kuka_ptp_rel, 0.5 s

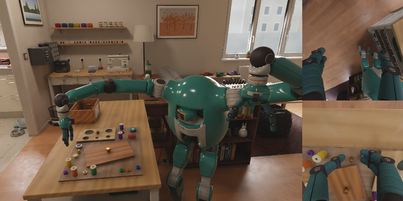R joints 102 76 -84 48 -76 86 -45, 590 -530 89, 2 1 -100, -77 -64 -2, 37, tips 0 -27 145, 12 26 146, -12 27 147. L joints 131 90 -71 99 -63 115 -45, 423 322 336, 0 0 -100, 0 -100 0, 126, tips 0 75 145, 12 -74 147, -12 -74 147. Torso joints 414. Base. Camera 1172 334 662, -81 -47 -34, -50 87 -1

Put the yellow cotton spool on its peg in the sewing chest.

R: PTP_REL {A1 -0.27, A2 0.27, A3 0.16, A4 -0.23, A5 0.38, A6 -0.12, A7 -0.57}
R: GRIP(36.8)
L: PTP_REL {A1 0.35, A2 -0.25, A3 0.12, A4 0.41, A5 0.26, A6 0.14, A7 0.81}
SET_base({forward 31.8, left 29.1, turn_left 5.48})
